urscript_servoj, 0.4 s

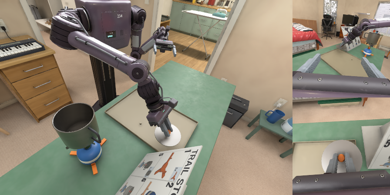R joints 99 24 -117 62 -40 0 -59, 757 -155 100, 58 14 -81, 24 -97 0, 18. L joints -7 2 37 144 -84 -11 -125, 431 155 247, 75 -65 -14, -65 -76 6, 110. Torso joints 671. Base. Camera 897 -468 575, -50 54 -67, 67 73 9
servoj([1.7244, 0.4166, -2.0450, 1.0862, -0.7010, 0.0013, -1.0345]) # right
rq_move(212) # right
servoj([-0.1156, 0.0364, 0.6372, 2.5202, -1.4604, -0.1926, -2.1897]) # left
rq_move(0) # left
set_torso([0.671])
set_base([0.000, 0.000, 0.0000])

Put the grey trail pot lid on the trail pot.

servoj([1.8983, 0.5622, -1.9948, 1.2666, -0.8911, -0.0184, -0.9509]) # right
rq_move(255) # right
servoj([-0.1145, 0.0375, 0.6370, 2.5198, -1.4607, -0.1933, -2.1886]) # left
set_base([0.000, 0.000, 0.0001])
